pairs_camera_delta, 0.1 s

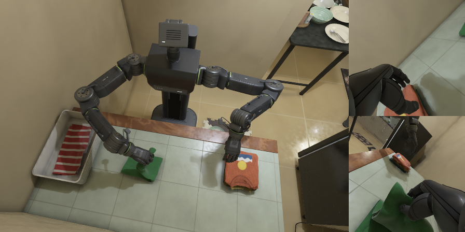R -130 205 935, 15 50 85, 94 19 -28, 1, tips 17 36 103, 19 52 107, 3 48 106, -11 40 102, -23 41 92. L 244 180 913, -4 53 84, 22 -82 53, 40, tips 13 -13 105, 18 -66 105, 3 -66 105, -10 -66 102, -23 -68 92. Base. Camera 1909, 2 -46 -89

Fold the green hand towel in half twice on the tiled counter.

R: position x=+22 y=-4 z=-22 rotation rx=+0.4 ry=-1.6 rz=+0.8 grip=-1 thumb thumb_x=+2 thumb_y=+30 thumb_z=-18 index index_x=-3 index_y=-26 index_z=-12 middle middle_x=+1 middle_y=-13 middle_z=-7 ring ring_x=+0 ring_y=+0 ring_z=+0 little little_x=+0 little_y=+0 little_z=+0 | L: position x=+0 y=+0 z=+0 grip=+1 thumb thumb_x=+0 thumb_y=+0 thumb_z=+0 index index_x=+0 index_y=+0 index_z=+1 middle middle_x=+0 middle_y=-1 middle_z=+0 little little_x=+0 little_y=-1 little_z=+0 | base forward=+0 left=+0 turn_left=+0.0
